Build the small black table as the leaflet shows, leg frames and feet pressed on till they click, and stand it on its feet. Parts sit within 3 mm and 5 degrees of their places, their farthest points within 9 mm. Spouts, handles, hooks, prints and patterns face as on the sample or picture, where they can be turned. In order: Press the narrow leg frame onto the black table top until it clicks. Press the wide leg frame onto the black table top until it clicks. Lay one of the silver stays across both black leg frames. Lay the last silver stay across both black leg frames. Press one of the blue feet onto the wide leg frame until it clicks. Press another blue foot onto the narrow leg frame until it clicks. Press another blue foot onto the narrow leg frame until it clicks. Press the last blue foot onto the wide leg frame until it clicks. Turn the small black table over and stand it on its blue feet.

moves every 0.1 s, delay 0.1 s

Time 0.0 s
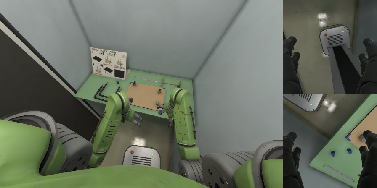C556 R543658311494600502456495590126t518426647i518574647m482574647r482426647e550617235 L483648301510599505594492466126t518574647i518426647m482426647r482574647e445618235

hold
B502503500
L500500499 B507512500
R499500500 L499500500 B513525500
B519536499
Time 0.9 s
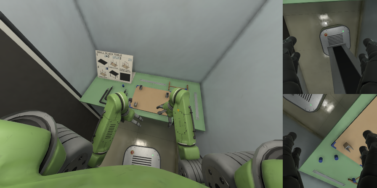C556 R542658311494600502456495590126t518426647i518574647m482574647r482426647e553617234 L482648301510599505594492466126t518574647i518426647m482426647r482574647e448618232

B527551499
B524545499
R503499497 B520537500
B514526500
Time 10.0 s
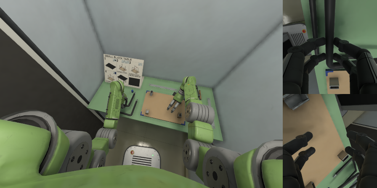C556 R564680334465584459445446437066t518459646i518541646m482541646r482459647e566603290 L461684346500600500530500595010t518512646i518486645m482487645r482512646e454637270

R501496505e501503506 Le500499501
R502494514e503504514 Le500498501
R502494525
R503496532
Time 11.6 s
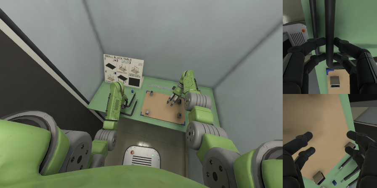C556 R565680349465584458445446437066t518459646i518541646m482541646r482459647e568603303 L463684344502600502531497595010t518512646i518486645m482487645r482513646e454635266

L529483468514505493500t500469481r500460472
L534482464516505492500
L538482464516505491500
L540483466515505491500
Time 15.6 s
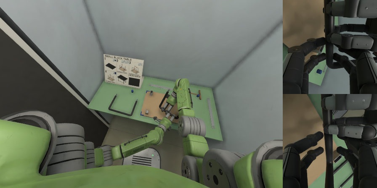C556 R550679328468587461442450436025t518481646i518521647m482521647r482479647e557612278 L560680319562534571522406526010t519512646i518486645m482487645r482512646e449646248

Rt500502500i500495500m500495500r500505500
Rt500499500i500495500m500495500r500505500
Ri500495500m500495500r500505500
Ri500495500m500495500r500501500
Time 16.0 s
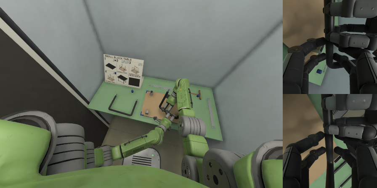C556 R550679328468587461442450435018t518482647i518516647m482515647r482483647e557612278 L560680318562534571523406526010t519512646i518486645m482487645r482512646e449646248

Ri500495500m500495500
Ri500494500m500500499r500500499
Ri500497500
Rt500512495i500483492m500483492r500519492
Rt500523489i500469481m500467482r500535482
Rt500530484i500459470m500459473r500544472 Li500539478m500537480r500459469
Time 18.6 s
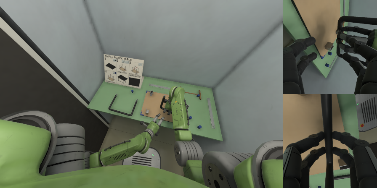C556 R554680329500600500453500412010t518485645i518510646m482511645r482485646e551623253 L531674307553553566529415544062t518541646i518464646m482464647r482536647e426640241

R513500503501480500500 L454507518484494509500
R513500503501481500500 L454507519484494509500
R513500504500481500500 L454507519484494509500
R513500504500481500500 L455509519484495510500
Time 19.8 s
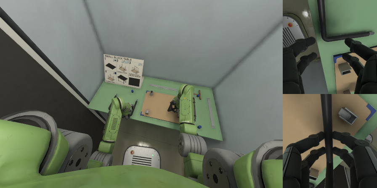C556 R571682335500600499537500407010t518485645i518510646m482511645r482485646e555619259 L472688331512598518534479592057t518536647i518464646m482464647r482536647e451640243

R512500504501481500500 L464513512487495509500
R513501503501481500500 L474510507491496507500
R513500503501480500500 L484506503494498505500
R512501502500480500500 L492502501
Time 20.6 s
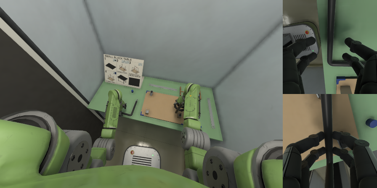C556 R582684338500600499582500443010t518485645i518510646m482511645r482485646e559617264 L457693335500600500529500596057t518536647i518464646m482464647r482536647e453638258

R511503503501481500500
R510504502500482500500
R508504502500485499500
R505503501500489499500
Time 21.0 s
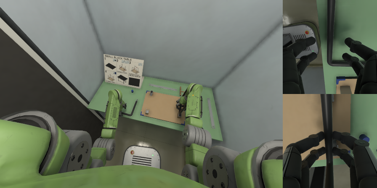C556 R587686339499600499595500467010t518485645i518511646m482511645r482485646e561616267 L457693335500600500529500596057t518536647i518464646m482464647r482536647e453638258

R502501500501493500500
R500500499
hold
hold
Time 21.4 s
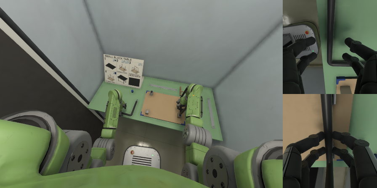C556 R588687340500600500597500476010t518485645i518511646m482511645r482485646e561616268 L457693335500600500529500596057t518536647i518464646m482464647r482536647e453638258

R500499499
hold
R500502498
R500505497
R501509497501501500500
R501512497
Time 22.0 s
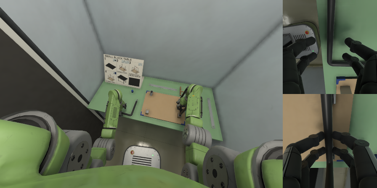C556 R588688339500600500597500476010t518485645i518511646m482511645r482485646e561616267 L457693335500600500529500596057t518536647i518464646m482464647r482536647e453638258

R501514498
R500514499501500500500
R500515499e501501502
R500517499e501502502
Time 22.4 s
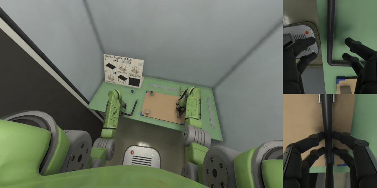C556 R588695339499600501597501475010t518485645i518511646m482511645r482485646e562619267 L457693335500600500529500596057t518536647i518464646m482464647r482536647e453638258

R500514499
R500509499
hold
R499500499
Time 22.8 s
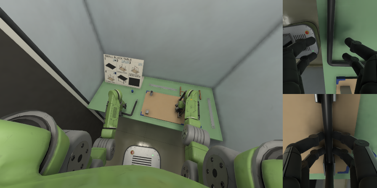C556 R588701339499600501597501475010t518485645i518511646m482511645r482485646e562620268 L457693335500600500529500596057t518536647i518464646m482464647r482536647e453638258

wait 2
R500500499t500521490i500469482m500468481r500534480
Rt500507497i500489495m500488495r500513495
R500499499t500499500i500501500m500500501r500500501
Rt500499500i500501500m500501500r500499500
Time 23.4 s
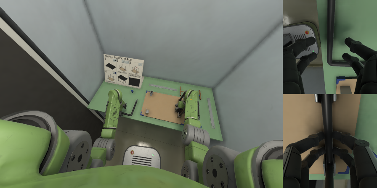C556 R588701339499600501597501475012t518484646i518511646m482511646r482484646e562620268 L457693335500600500529500596057t518536647i518464646m482464647r482536647e453638258

Rt500499500i500501500m500501500r500499500
Rt500498499i500501499m500502499r500499499
Rt500497499i500502499m500502499r500498499
Rt500498500m500502500
Rt500500501i500498500m500500501r500502500
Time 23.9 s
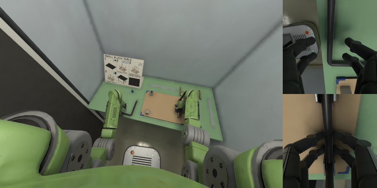C556 R588701339499600501597501475017t518481645i518514646m482514645r482482646e562620268 L457693335500600500529500596057t518536647i518464646m482464647r482536647e453638258

R500495499t500502502i500497501m500498502r500504501
R499491499t500503501m500497501
R499490500499500499500t500504500i500496500m500495500r500505500
R498492500t500505500i500495500m500494500r500506500
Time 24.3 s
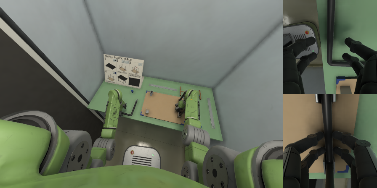C556 R588699339500600501597501475015t518481647i518512647m482513647r482483647e562620268 L457693335500600500529500596057t518536647i518464646m482464647r482536647e453638258

R499498500499499500500t500505500i500495500m500495500r500506500
R499507498t500505500i500495500m500495500r500506500
R499512497499500500500t500505500i500496500m500495500r500506500
R498516496498500500500t500505500i500499500m500499500r500501499
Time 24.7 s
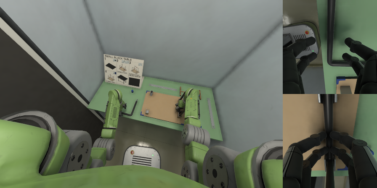C556 R588698340500600500597500476004t518487647i518508647m482508647r482489647e562619269 L457693335500600500529500596057t518536647i518464646m482464647r482536647e453638258

R498519495t500506498i500491496m500490496r500511496 L500500500
R498521495498500501500t500505497
Rm500490496r500511496
hold
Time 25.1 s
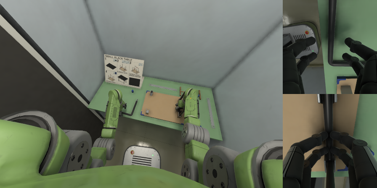C556 R589699341501600500597499475003t518489647i518508647m482508647r482489647e564619272 L458694336500600500530500596057t518536647i518464646m482464647r482536647e454639260

hold
hold
L502504502t500497500i500503500m500503500r500497500
L503509503t500495500i500505500m500505500r500495500
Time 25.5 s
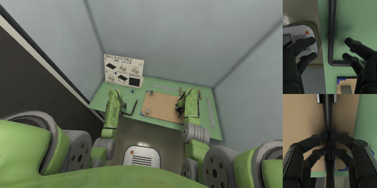C556 R589699341501600499597499475003t518489646i518508646m482508646r482489646e563619272 L458694336500600500529500596056t518536647i518464646m482464647r482536647e454639260

L504514503t500495500r500495500
L504518502t500495500i500505500m500505500r500495500
L503518502t500495500i500505500m500505500r500495500
L502515502t500495500i500505500m500505500r500495500
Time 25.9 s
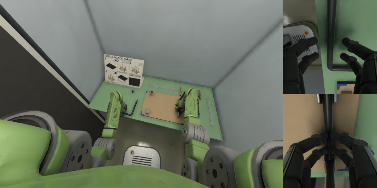C556 R589699341501600499597499475003t518489646i518508646m482508646r482489646e563619272 L458700336500600500530500596045t518530647i518469647m482470647r482531647e454640260

L501513502t500495500i500505500m500505500r500495500
L501510502t500495500i500505500m500505500r500495500
L501507502t500495500i500505500m500505500r500495500
L502504501t500495500i500505500m500505500r500495500
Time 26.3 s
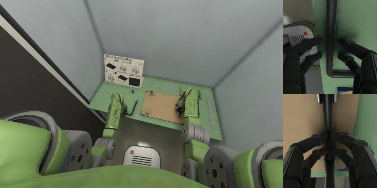C556 R589699341501600499597499475003t518489646i518508646m482508646r482489646e563619272 L459705337500600500529500596033t518524647i518475646m482475647r482525647e454641261

Lt500495500i500505500m500505500r500495500
Lt500495500i500505500m500505500r500495500
L501504501t500495500i500505500m500505500r500495500
Lt500495500i500505500m500504500r500495500
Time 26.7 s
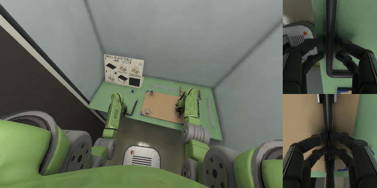C556 R589699341501600499597499475003t518489646i518508646m482508646r482489646e563619272 L459705337500600501529499596021t518517647i518480646m482480646r482520647e454641261

Lt500495500i500504500m500504500r500495500
L501504500499500500500t500495500i500504500m500504500r500495500
L501504500t500499500i500499500m500504500r500495500
Lm500499500r500495500
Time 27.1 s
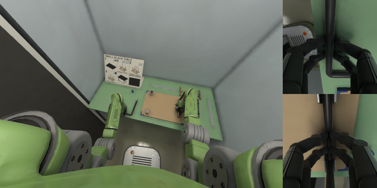C556 R589699341501600499597499475003t518489646i518508646m482508646r482489646e563619272 L458705337500600501530499595015t518514647i518483647m482483647r482515647e454641261

Lt500493497i500508497m500507497r500493497
Lt500482492i500525489m500524489r500477489
Lt500472484i500539477m500538477r500464477
Lt500470482i500542473m500542473r500461473
Ri500491497m500491497r500510497 Lm500540474
R498517495t500496500i500501499m500500499r500501499 Li500540474
R498512496499500501500t500481501i500519501m500519501r500483501
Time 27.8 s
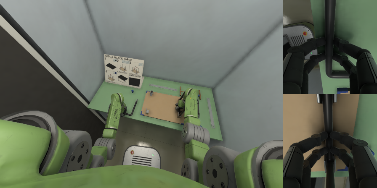C556 R589699341501600499597499475003t518489646i518508646m482508646r482489646e563619272 L458705337500600501530499595010t518512646i518486646m482486645r482512645e454641261

R496503497t500475501i500531501m500531501r500471501
R493490500501500500500t500475500i500533501m500533501r500469501
R485473506i500520499m500521499r500482499
R474469506i500508499m500508499r500493499
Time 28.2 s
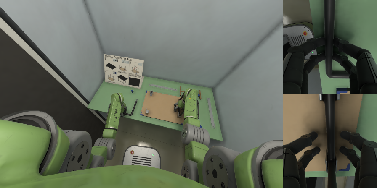C556 R586698339500600499597500475052t518465647i518533647m482533647r482466647e561619269 L458705336500600500529500596010t519511646i518485646m482485645r482511645e452640259

R467470509501499499500i500502500
R465474510501499497500
R473480511503498494500
R484486511504497491500
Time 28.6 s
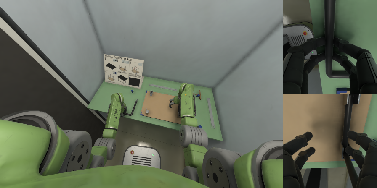C556 R574686344503600501597498476067t518458646i518542646m482542646r482459647e557616268 L458705336500600500529500596010t518511646i518485646m482485645r482512645e453641259

R495491511506496487500
R503494511508496484500
R506495511508495483500
R505494512508494483500
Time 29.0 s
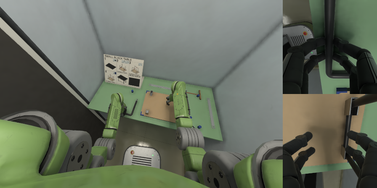C556 R572681349520597510596482480067t518458646i518542647m482542646r482459647e552617266 L458705336500600500530500596010t518511646i518485646m482485645r482512645e453641259

R503492513509493484500
R503491513510493484500 L500502498
R502490513509493484500 L500498498
R501488514509492484500 L500491498
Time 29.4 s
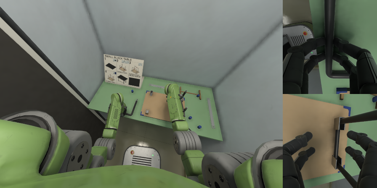C556 R574678355541588525591461486067t518458646i518542647m482542646r482459647e550619262 L458705336500600500530500596010t518511646i518485646m482485645r482512645e453641259

R499487514509492484500 L500477499
R497487514510491485500 L500465500
R496487514510491485500 L499460499501500501500
R495485514509490485500 L497461500503499503500i500539475m500539476
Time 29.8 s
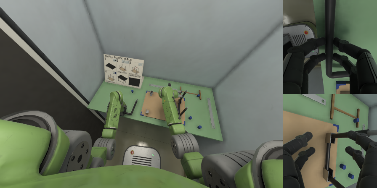C556 R574672362556572541581443490067t518458646i518542647m482542646r482459647e548622259 L458697335500600499530500596010t518512646i518486645m482486645r482512646e453639258

R493485514509489486500 L494470502507498506500i500538477m500537478r500460472
R491485515509489486500 L491479504510497509500
R489486515509489486500 L490486505513497512500
R487485515509488487500 L491490506515496513500
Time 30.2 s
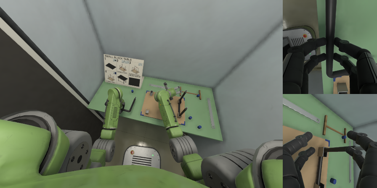C556 R572665369562553558569428493067t518458646i518542647m482542646r482459647e547624257 L455684337492599508527494596010t518513646i518487644m482487644r482513646e453637256

R486486514508487487500 L493492508516497512500
R485486514508487487500 L495492510517497511500
R483486515507486488500 L498493513518498510500
R481487514507486488500 L500493515519499509500t500469481i500537478m500536479r500459471
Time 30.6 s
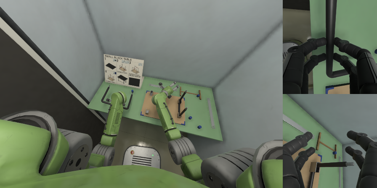C556 R565659376558533574554416495067t518458646i518542647m482542646r482459647e546627255 L452681341475592529525477594010t518513646i518487644m482487644r482513646e452639249

R480487514507485488500 L502493518519500508500
R479489514506484488500 L503493520519501508500
R478490514505484489500 L505491521520502507500
R477491514505484489500 L507490521520504505500
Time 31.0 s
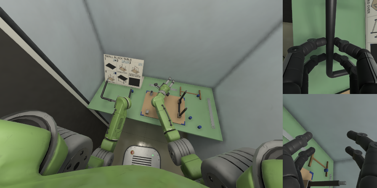C556 R556653384545517588540408497067t518458646i518542647m482542646r482459647e546629255 L452678350464578552528457585010t518513646i518487644m482487644r482513646e451641245

R478492513504484489500 L509490521520505504500
R479494513504484489500 L511489520520506503500
R480495513503483490500 L513489520519507502500
R482496513502483490500 L514489520519509502500
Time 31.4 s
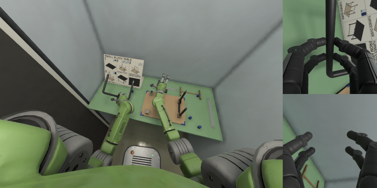C556 R546650390525505597524403499067t518458646i518542647m482542646r482459647e546632256 L455674360464558573536436568010t518513646i518487644m482487644r482513646e450643243

R485499511501483490500 L516489518518510501500
R487500509501482490500 L518489517517511500500
R490501506500482490500 L520490516516513499500m500536480r500459470
R491503505499483490500 L521491515515514498500
